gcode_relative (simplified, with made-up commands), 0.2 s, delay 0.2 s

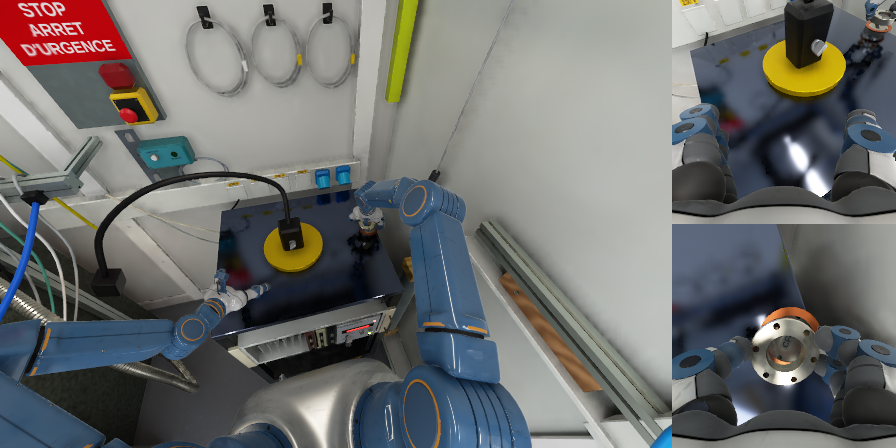R 653 -310 58, 28 -17 -94, -42 -91 4, 56, tips 0 -41 112, 17 36 111, -17 41 113. L 458 159 132, 76 -41 -50, -48 -88 0, 115, tips 0 72 116, 15 -71 117, -15 -71 117. Camera 56 -21 787, 64 -17 -75, -26 -97 0

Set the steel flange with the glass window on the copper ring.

T1 G91 G1 X0.0 Y0.0 Z0.0 A0.0 B0.0 C0.0 S41.5
T1 M100 (index) -1.0 0.0 0.1
T1 M100 (middle) 1.1 0.1 -0.7
